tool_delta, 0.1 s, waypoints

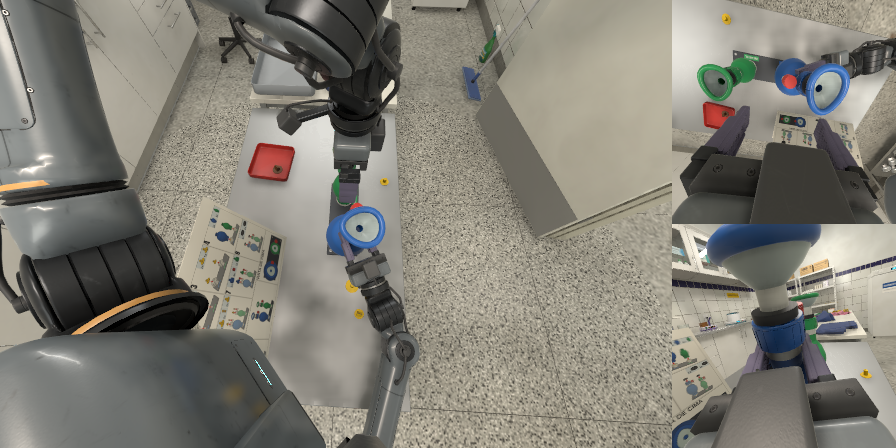R 42 554 209, -36 -26 90, 93 0 37, 47. L 23 371 257, 0 100 0, -6 0 -100, 94. Base. Head 49 67. Camera 1507, 0 92 38, 100 0 0

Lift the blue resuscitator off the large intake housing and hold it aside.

R498500531500483500490 L500500500500500499500 B500500500 E499500
